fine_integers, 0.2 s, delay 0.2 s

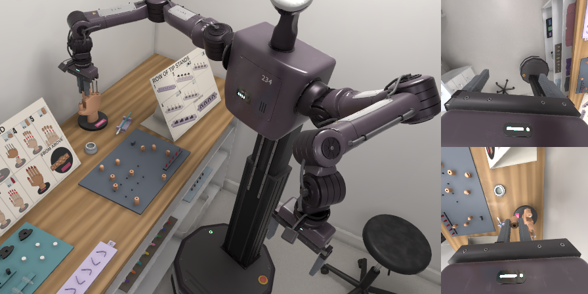R 344 -637 1080, 1 0 -100, 28 -96 0, 17. L 472 410 1325, 0 0 -100, 0 -100 0, 110. Base. Camera 1032 569 2064, -60 -44 -66, -69 71 15
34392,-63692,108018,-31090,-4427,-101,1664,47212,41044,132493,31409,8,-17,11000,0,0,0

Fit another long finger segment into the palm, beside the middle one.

27588,-70165,111058,-31112,-4413,-40,0,47223,41056,132488,31401,8,-2,11000,0,-4,0
